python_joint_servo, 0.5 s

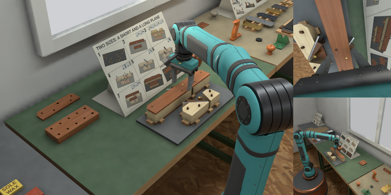R joints 64 -8 110 0 78 56, 289 -459 939, 0 0 -100, 87 -50 0, 67. Base. Camera 183 705 1730, 17 -79 -60, -98 -21 -1
arm.servo_j([1.110, -0.135, 1.918, 0.000, 1.355, 0.982])
arm.gripper.move(0.067)
base.move(0.000, 0.000, 0.000)

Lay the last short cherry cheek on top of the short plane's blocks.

arm.servo_j([0.914, -0.169, 1.891, 0.001, 1.418, 1.177])
